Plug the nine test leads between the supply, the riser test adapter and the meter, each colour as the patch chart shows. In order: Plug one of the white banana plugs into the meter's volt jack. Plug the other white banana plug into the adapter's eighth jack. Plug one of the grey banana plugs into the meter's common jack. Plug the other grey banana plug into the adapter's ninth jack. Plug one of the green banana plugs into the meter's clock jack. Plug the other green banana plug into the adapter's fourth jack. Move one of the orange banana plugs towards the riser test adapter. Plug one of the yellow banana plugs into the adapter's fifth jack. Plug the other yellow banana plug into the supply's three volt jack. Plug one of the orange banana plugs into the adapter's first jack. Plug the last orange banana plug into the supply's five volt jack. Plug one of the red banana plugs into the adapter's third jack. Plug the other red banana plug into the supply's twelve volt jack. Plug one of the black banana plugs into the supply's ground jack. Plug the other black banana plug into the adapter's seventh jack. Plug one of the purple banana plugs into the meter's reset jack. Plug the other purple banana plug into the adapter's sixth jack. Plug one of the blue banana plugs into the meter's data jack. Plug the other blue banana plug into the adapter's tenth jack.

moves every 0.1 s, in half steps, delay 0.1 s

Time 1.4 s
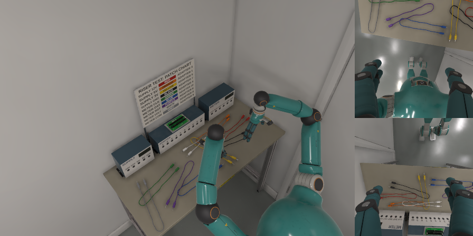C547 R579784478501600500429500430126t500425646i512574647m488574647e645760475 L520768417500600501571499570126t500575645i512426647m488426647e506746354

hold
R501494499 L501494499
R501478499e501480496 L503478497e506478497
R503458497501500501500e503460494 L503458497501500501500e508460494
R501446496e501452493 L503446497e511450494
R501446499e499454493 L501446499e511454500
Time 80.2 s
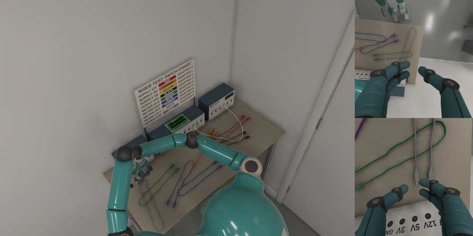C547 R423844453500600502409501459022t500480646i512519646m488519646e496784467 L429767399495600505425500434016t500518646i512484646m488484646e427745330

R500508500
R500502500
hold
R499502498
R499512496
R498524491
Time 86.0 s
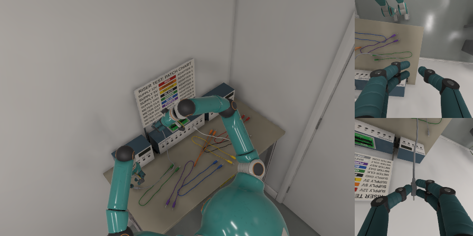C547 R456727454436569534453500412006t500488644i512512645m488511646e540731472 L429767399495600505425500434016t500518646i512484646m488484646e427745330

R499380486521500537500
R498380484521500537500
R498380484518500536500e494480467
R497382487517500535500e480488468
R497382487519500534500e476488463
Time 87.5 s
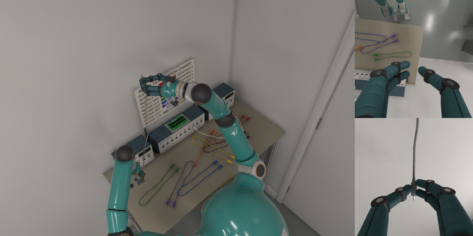C547 R454663446412509547453500412006t500488644i512512645m488511646e532721448 L429767399495600505425500434016t500518646i512484646m488484646e427745330

hold
hold
hold
hold
hold
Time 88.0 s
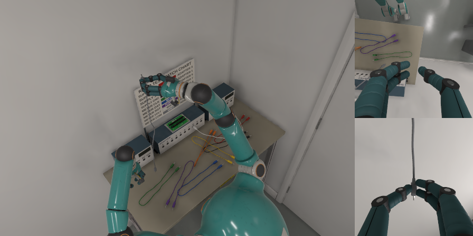C547 R454663446412509547453500412006t500488645i512512646m488511646e532721448 L429767399495600505425500434016t500518646i512484646m488484646e427745330

hold
hold
hold
hold
hold
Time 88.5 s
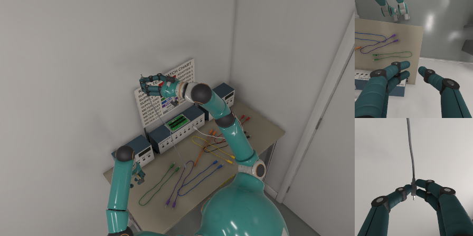C547 R454663446412509547453500412006t500488645i512512646m488511646e532721448 L429767399495600505425500434016t500518646i512484646m488484646e427745330

hold
hold
hold
hold
hold
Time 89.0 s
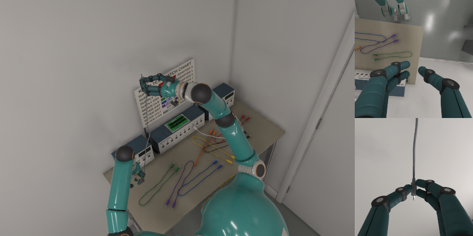C547 R454663446412509547453500412006t500488645i512512646m488511646e532721448 L429767399495600505425500434016t500518646i512484646m488484646e427745330

hold
hold
hold
hold
hold
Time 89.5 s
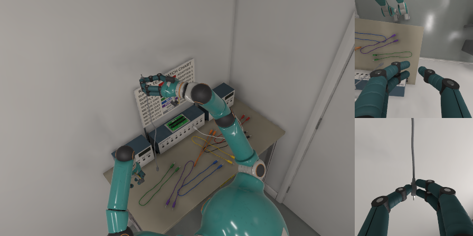C547 R454663446412509547453500412006t500488645i512512646m488511646e532721448 L429767399495600505425500434016t500518646i512484646m488484646e427745330

hold
hold
hold
hold
hold
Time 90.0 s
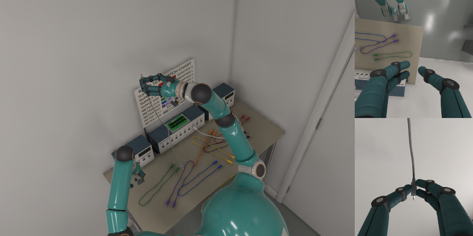C547 R454663446412509547453500412006t500488645i512512646m488511646e532721448 L429767399495600505425500434016t500518646i512484646m488484646e427745330

hold
hold
hold
hold
hold
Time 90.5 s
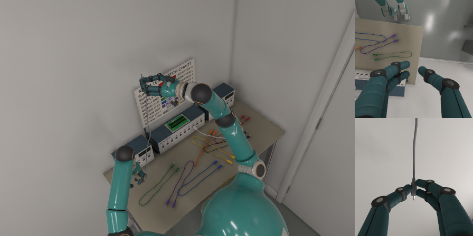C547 R454663446412509547453500412006t500488645i512512646m488511646e532721448 L429767399495600505425500434016t500518646i512484646m488484646e427745330

hold
hold
hold
hold
hold
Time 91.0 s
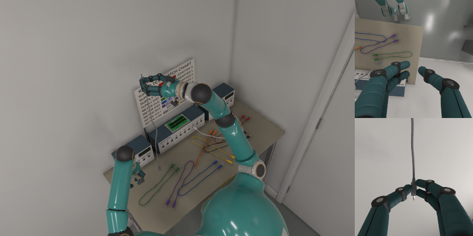C547 R454663446412509547453500412006t500488645i512512646m488511646e532721448 L429767399495600505425500434016t500518646i512484646m488484646e427745330

hold
hold
hold
hold
hold
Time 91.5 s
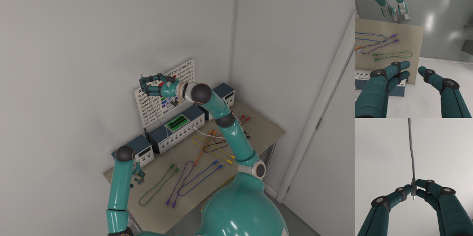C547 R454663446412509547453500412006t500488645i512512646m488511646e532721448 L429767399495600505425500434016t500518646i512484646m488484646e427745330

hold
hold
hold
Rt500523487m500479488
hold
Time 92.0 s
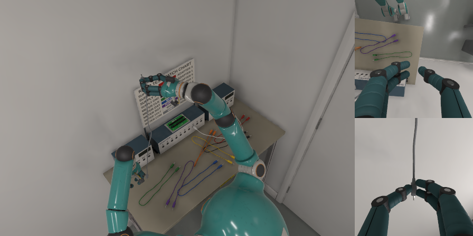C547 R454663446412509547453500412006t500488645i512512646m488511646e532721448 L429767399495600505425500434016t500518646i512484646m488484646e427745330

hold
hold
hold
hold
hold
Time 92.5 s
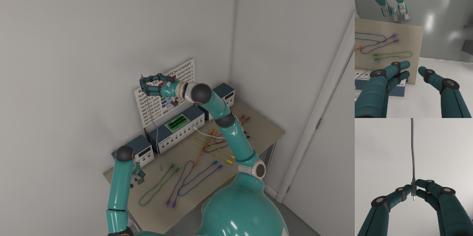C547 R454663446412509547453500412006t500488644i512512646m488510645e532721448 L429767399495600505425500434016t500518646i512484646m488484646e427745330

hold
hold
hold
hold
hold
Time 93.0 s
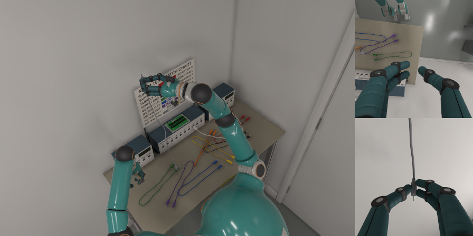C547 R454663446412509547453500412006t500488644i512512646m488510645e532721448 L429767399495600505425500434016t500518646i512484646m488484646e427745330

hold
hold
hold
hold
hold
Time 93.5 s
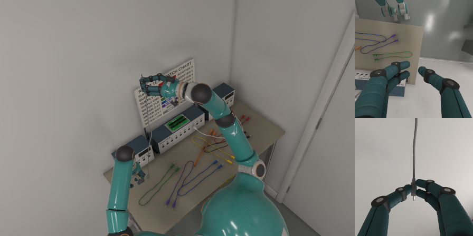C547 R454663446412509547453500412006t500488644i512512646m488510645e532721448 L429767399495600505425500434016t500518646i512484646m488484646e427745330

hold
hold
hold
hold
hold
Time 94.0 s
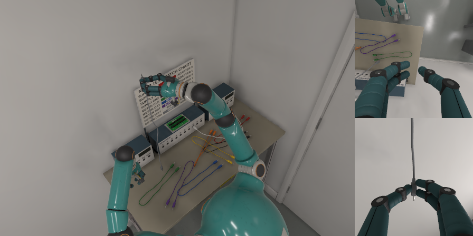C547 R454663446412509547453500412006t500488644i512512646m488510645e532721448 L429767399495600505425500434016t500518646i512484646m488484646e427745330

hold
hold
hold
hold
hold
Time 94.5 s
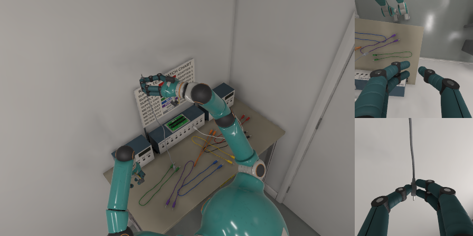C547 R454663446412509547453500412006t500488644i512512646m488510645e532721448 L429767399495600505425500434016t500518646i512484646m488484646e427745330

hold
hold
hold
hold
hold
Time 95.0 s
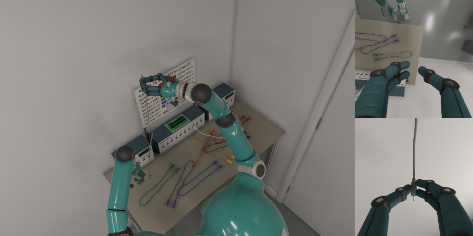C547 R454663446412509547453500412006t500488644i512512646m488510645e532721448 L429767399495600505425500434016t500518646i512484646m488484646e427745330

hold
hold
hold
hold
hold
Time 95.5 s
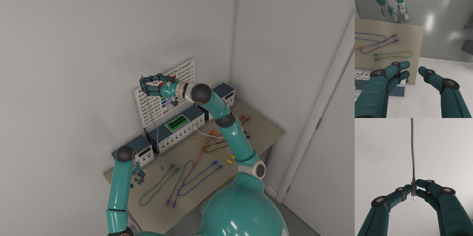C547 R454663446412509547453500412006t500488644i512512646m488510645e532721448 L429767399495600505425500434016t500518646i512484646m488484646e427745330

Rt500523488i500479490m500479490
hold
hold
hold
hold
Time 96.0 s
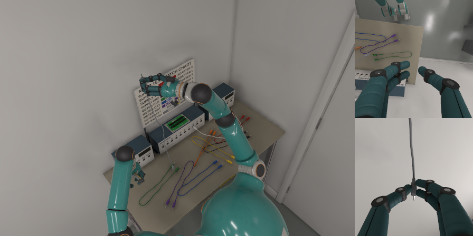C547 R454663446412509547453500412006t500488645i512512645m488511646e532721448 L429767399495600505425500434016t500518646i512484646m488484646e427745330

hold
hold
hold
hold
hold
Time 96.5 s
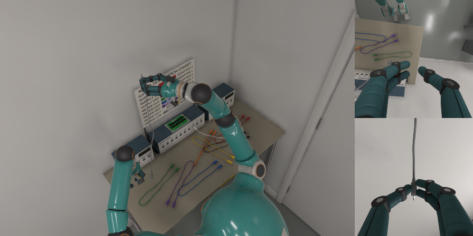C547 R454663446412509547453500412006t500488645i512512646m488511646e532721448 L429767399495600505425500434016t500518646i512484646m488484646e427745330

hold
hold
hold
hold
hold
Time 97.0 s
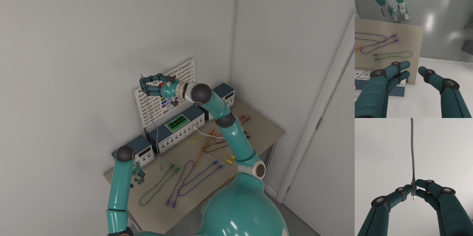C547 R454663446412509547453500412006t500488645i512512645m488511646e532721448 L429767399495600505425500434016t500518646i512484646m488484646e427745330

hold
hold
hold
hold
hold
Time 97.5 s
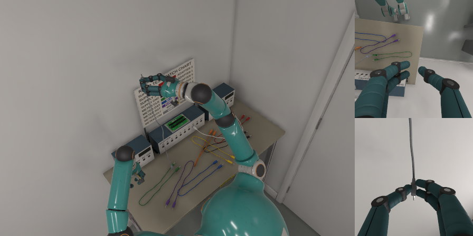C547 R454663446412509547453500412006t500488645i512512645m488511646e532721448 L429767399495600505425500434016t500518646i512484646m488484646e427745330

hold
hold
hold
hold
hold
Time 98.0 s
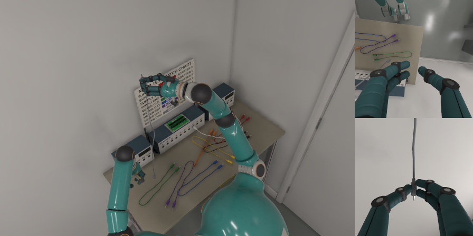C547 R454663446412509547453500412006t500488645i512512645m488511646e532721448 L429767399495600505425500434016t500518646i512484646m488484646e427745330

hold
hold
hold
hold
hold
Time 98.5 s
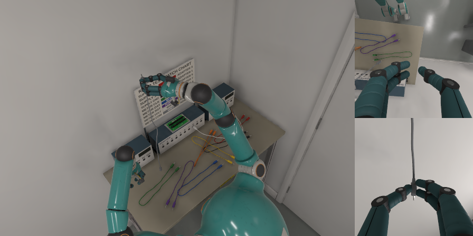C547 R454663446412509547453500412006t500488645i512512645m488511646e532721448 L429767399495600505425500434016t500518646i512484646m488484646e427745330

hold
hold
hold
hold
hold
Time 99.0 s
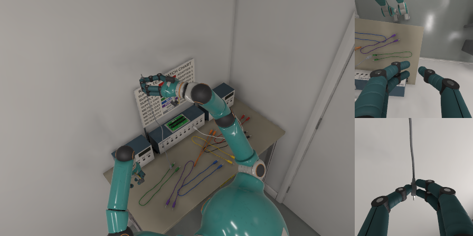C547 R454663446412509547453500412006t500488645i512512645m488511646e532721448 L429767399495600505425500434016t500518646i512484646m488484646e427745330

hold
hold
hold
hold
hold
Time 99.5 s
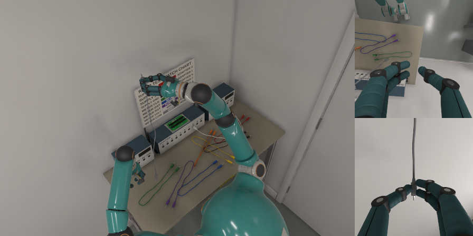C547 R454663446412509547453500412006t500488645i512512645m488511646e532721448 L429767399495600505425500434016t500518646i512484646m488484646e427745330

hold
hold
hold
hold
hold
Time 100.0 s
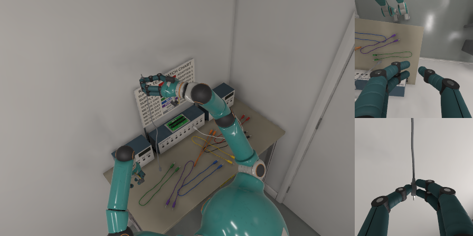C547 R454663446412509547453500412006t500488645i512512645m488511646e532721448 L429767399495600505425500434016t500518646i512484646m488484646e427745330

hold
hold
hold
hold
hold
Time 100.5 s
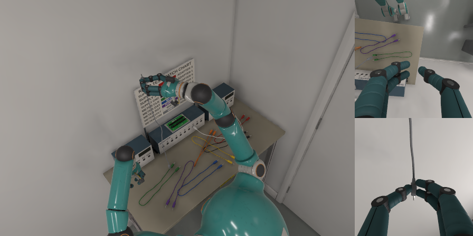C547 R454663446412509547453500412006t500488645i512512645m488511646e532721448 L429767399495600505425500434016t500518646i512484646m488484646e427745330

hold
hold
hold
hold
hold
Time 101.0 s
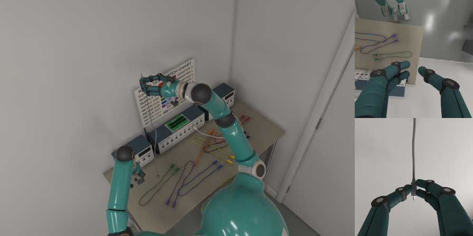C547 R454663446412509547453500412006t500488645i512512645m488511646e532721448 L429767399495600505425500434016t500518646i512484646m488484646e427745330

hold
hold
hold
hold
hold
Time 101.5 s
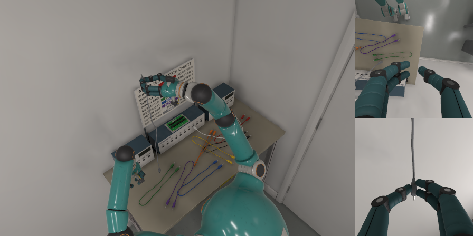C547 R454663446412509547453500412006t500488645i512512645m488511646e532721448 L429767399495600505425500434016t500518646i512484646m488484646e427745330

hold
hold
hold
hold
B501497500
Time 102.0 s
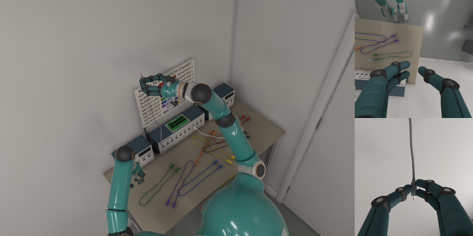C547 R454663446412509547453500412006t500488645i512512645m488511646e532721448 L429767399495600505425500434016t500518646i512484646m488484646e427745330

B502490500
B502483500
R505500509 B503477500
B504472500
B505469500
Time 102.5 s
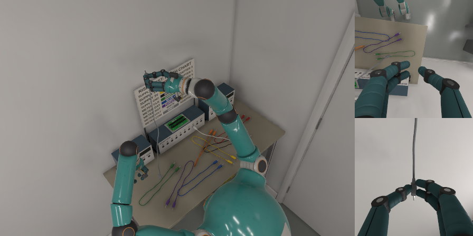C547 R459663455412509547453500412006t500488645i512512646m488511646e537721457 L434767407495600505425500434016t500518646i512484646m488484646e432745339

B505468500
B505467500
B505469500
B505472500
B504477500
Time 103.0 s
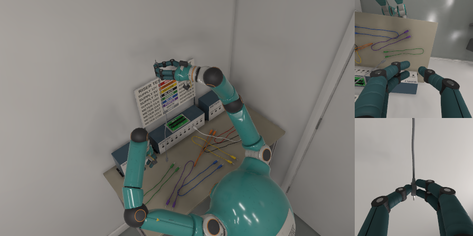C547 R467663469412509547453500412006t500488645i512512645m488511646e544721469 L442767422495600505425500434016t500518646i512484646m488484646e439745352

B502482500
B501489500
hold
hold
hold
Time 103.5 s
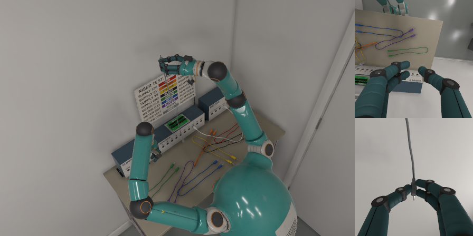C547 R470663475412509547453500412006t500488645i512512645m488511646e548721477 L445767428495600505425500434016t500518646i512484646m488484646e443745359

hold
hold
hold
hold
hold
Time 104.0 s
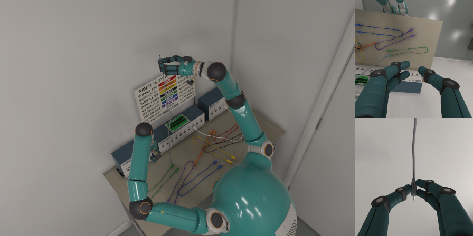C547 R470663475412509547453500412006t500488645i512512645m488511646e548721477 L445767427495600505425500434016t500518646i512484646m488484646e443745359

hold
hold
hold
hold
hold
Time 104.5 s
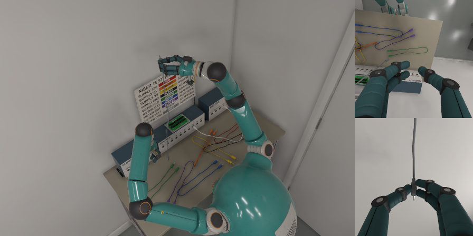C547 R470663475412509547453500412006t500488645i512512645m488511646e548721477 L445767427495600505425500434016t500518646i512484646m488484646e443745359

hold
hold
hold
hold
hold
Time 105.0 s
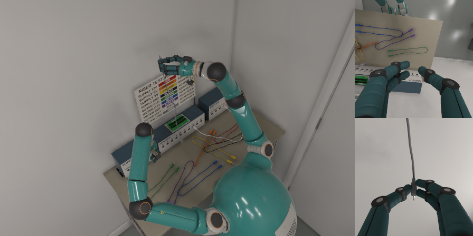C547 R470663475412509547453500412006t500488645i512512645m488511646e548721477 L445767427495600505425500434016t500518646i512484646m488484646e443745359

hold
hold
hold
R527502505
R551504511
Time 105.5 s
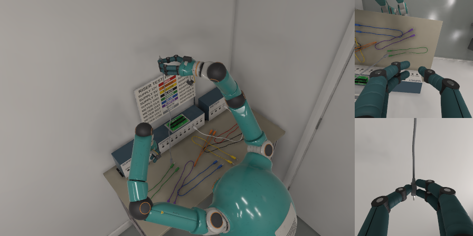C547 R472663475412509547453501412006t500488645i512512645m488511646e549721478 L444767427495600505425500434016t500518646i512484646m488484646e443745359

R564506516499500498500
R565510515498500497500
R563516512496500495500
R560520512498500494500
R558524513498500494500
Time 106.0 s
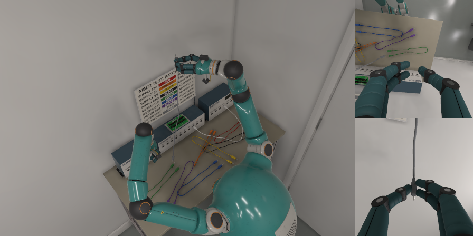C547 R488666478412511547453500412006t500488645i512512645m488511646e555722486 L445767427495600505425500434016t500518646i512484646m488484646e443745359

R560528514497500492500
R561532513495500491500
R561534513494500492500
R561538513494500492500
R561544513494500489500e535512528
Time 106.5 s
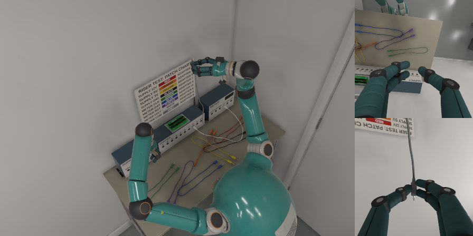C547 R506676482413519546453500412006t500488645i512512645m488511646e565726497 L445767427495600505425500434016t500518646i512484646m488484646e443745359

R561548513495500487500e545512528
R557554511493500488500e556512530
R533568507492500486500e549518533
R512586506491500482500e534526534
R507604515488502479500e532536538
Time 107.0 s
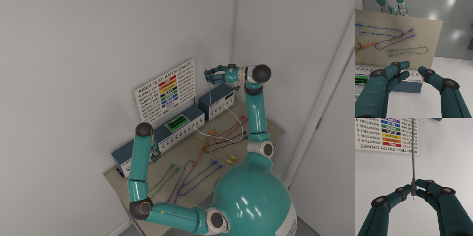C547 R518694485416532544453500412006t500488645i512512645m488511646e577731507 L445767427495600505425500434016t500518646i512484646m488484646e443745359

R515612529486504475500e542542541
R531606549485506474500e556544540
R543594565483510472500e566546535
R549588573483512472500e569548527
R550584577483512472500e572550520
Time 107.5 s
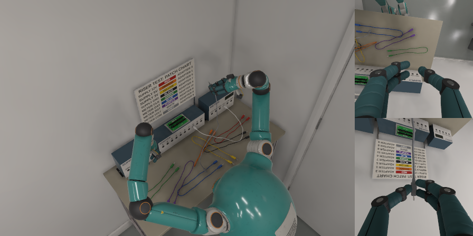C547 R527723499431557544446500416006t500488645i512512645m488511646e593744517 L445767427495600505425500434016t500518646i512484646m488484646e443745359

R550580580482512474500e571548513
R553580581482512474500e569550510
R553582581482512474500e564546504
R550580577480512475500e558544500
R541566565484510480500e546536497
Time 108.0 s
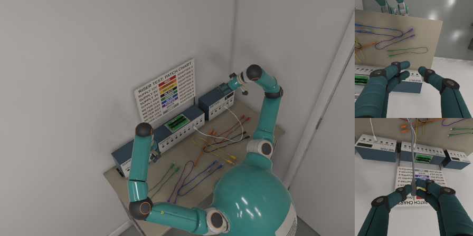C547 R540744518450577540438500422006t500488645i512512645m488511646e609755519 L445767427495600505425500434016t500518646i512484646m488484646e443745359

R533554553488510484500e532526495
R531546547489508486500e526520495
R525538539490506487500e521516494
R517528528494504492500
R510522520496504495500
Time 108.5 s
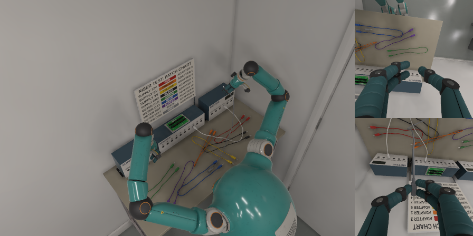C547 R549757531463587533432500426006t500488645i512512645m488511646e619763518 L445767427495600505425500434016t500518646i512484646m488484646e443745359

R509520518496504495500
R511520517496502495500
R511522517496502495500
R511520517496502495500
R511520517496504495500
